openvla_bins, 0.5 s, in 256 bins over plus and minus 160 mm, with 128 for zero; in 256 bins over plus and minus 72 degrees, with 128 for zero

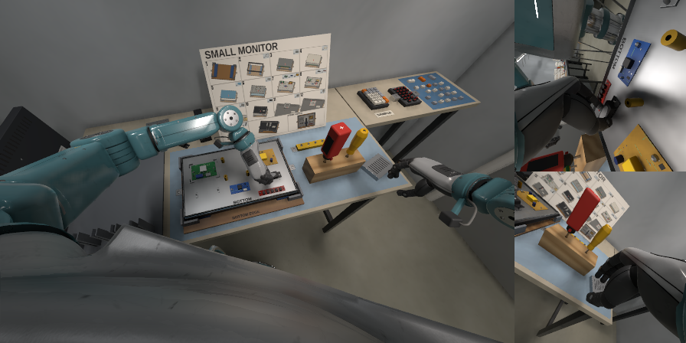R 387 33 495, -3 38 93, -16 -92 37, 34, tips 15 23 125, 21 72 125, 4 71 125. L 38 15 595, 52 31 79, -26 -83 50, 8, tips 16 -31 124, 16 -62 125, 6 -45 63. Base. Head 16 58. Camera 563, 0 -53 -85

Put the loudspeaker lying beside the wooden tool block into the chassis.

128 128 128 128 128 128 91 128 128 128 128 128 128 128 128 128 128 128 128 127 127 129 0 128 128 128 128 128 128 128 128 128 128 128 128 128 128
